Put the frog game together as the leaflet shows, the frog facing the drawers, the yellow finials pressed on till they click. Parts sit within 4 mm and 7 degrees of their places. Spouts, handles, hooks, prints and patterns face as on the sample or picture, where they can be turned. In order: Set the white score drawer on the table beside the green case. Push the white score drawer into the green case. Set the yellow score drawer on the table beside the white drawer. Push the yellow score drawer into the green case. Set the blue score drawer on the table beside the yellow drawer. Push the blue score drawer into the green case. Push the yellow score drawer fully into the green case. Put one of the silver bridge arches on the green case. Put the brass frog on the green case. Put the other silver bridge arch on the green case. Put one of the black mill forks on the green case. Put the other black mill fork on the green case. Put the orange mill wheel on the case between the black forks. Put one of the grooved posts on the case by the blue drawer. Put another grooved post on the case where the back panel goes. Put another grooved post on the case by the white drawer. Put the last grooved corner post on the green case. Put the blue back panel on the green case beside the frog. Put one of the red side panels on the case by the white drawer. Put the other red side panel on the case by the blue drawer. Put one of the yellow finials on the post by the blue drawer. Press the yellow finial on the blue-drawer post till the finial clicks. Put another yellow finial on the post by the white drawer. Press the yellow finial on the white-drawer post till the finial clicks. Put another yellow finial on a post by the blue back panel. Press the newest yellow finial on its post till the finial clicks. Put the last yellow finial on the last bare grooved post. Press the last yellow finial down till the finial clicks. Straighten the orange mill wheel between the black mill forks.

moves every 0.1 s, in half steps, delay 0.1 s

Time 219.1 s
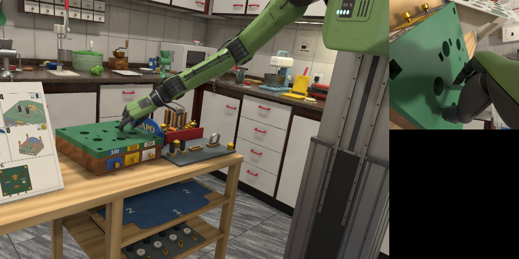C517 R449585516452577542433500425028t514517624i515575625m506545563r490544555e543508542

R500502503t502511498i501488498
R501498501t500499500i500499500
R501498501t500498500i500501500
Rt500497500i500502500
R501498499t500497500i500503500
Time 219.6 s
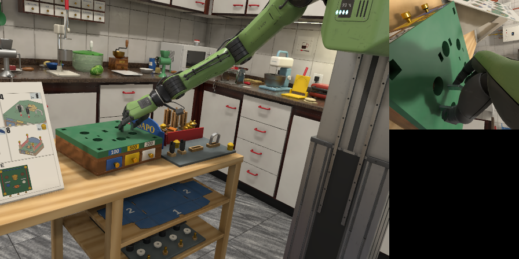C517 R449585516453577542433500425030t514516624i515577625m506545563r490544555e543507542

Rt500494500i500506500m500499503r500499502
Rt501495500i501506500m500499506r500497506
Rt501497500i500503500m500500506r500497506
R500496500m500500506r500498506
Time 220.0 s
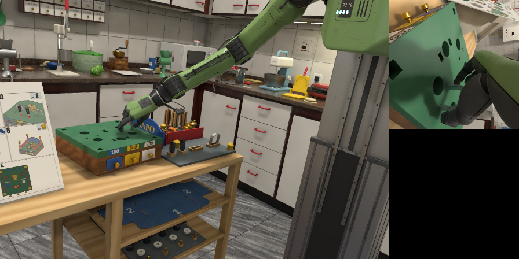C517 R449585516453577543433500426038t514510624i515583625m506544566r490542558e543507542

R500480500m500500506r500499505
R500462500r500500504
R500450500501500499500
R502444504501500496500
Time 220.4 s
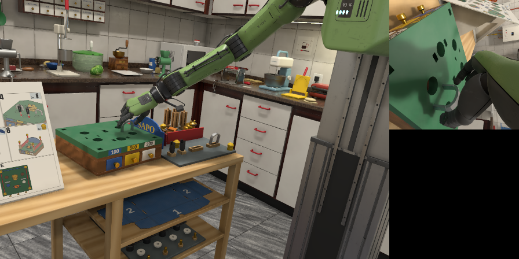C517 R449580516453577542433500425039t515509624i515584625m506544573r490540565e541503545

R506450514501506493500
R511464527503512491500
R515482545503518489500
R519492556503522489500
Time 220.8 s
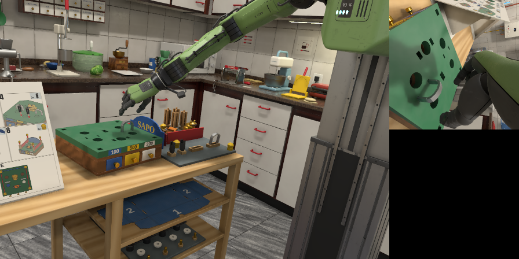C517 R450570520458579545430504428039t515509624i515584625m506544574r490540566e534486550

R519498559504524490500
R518498553503524491500
R517498546503524494500
R515500542504524496500
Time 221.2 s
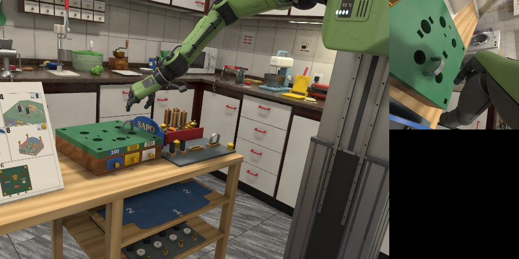C517 R455570532472580553420511441039t515509624i515584625m506544574r490540566e526471549

R515502536503522497500
R512504531501520499500
R509506522499516499500
R507506513499512499500
